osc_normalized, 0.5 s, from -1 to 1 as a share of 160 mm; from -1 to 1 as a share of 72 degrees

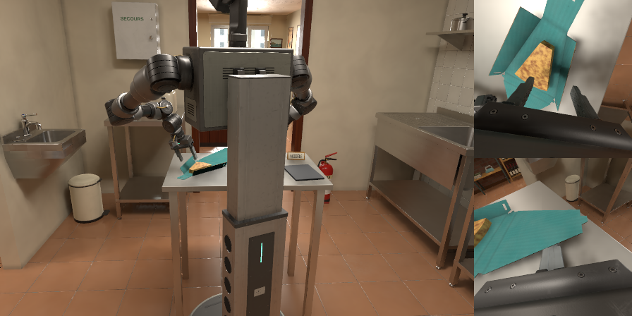R 581 -221 16, 58 62 -53, 73 -68 0, 0. L 501 55 64, 9 -38 -92, 67 70 -23, 72. Base. Camera -1048 528 604, 85 -41 -32, -43 -90 2

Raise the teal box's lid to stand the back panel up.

[0.001, -0.002, 0.002, 0.000, 0.000, 0.000, 0.99, -0.246, -0.095, 0.014, 0.082, -0.120, -0.150, -0.32, 0.000, 0.000, 0.000]
